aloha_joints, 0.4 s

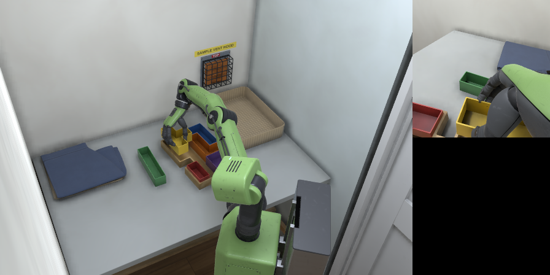R joints -49 118 36 100 100, 399 -549 115, -32 29 -90, 74 67 -4, 42, tips 8 16 124, 20 73 125, 4 75 125, -12 76 122. Torso joints 496. Base. Camera 27 756 1305, 15 -74 -65, -98 -21 2
[-0.860, 2.066, 0.630, 1.752, 1.748, 0.44, 0.008, 0.016, 0.124, 0.020, 0.073, 0.125, 0.004, 0.075, 0.125, -0.012, 0.076, 0.122, 0.496, 0.000, 0.000, 0.000]

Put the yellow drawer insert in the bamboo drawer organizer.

[-0.860, 2.067, 0.628, 1.753, 1.747, 0.29, 0.016, 0.061, 0.108, 0.020, 0.050, 0.118, 0.005, 0.059, 0.120, -0.011, 0.070, 0.121, 0.496, 0.000, 0.000, -0.008]
